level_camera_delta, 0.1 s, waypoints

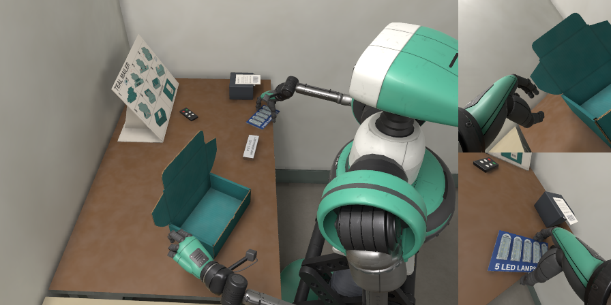R 144 1008 1249, -2 100 0, -56 -1 83, 90, tips 15 -5 124, 23 98 125, 7 102 125, -10 40 66, -21 39 60. L -150 889 526, -52 69 50, 52 72 -46, 39, tips 15 -20 124, 24 -74 125, 7 -74 126, -10 -40 66, -21 -39 60. Base. Camera 1028, -1 71 71, 100 2 0

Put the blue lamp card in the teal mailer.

R513505491498531498498t500499500i500500501m498495501r500500500l501500500 L500500501500500500500t500500500r500500500l500500499 B500500500
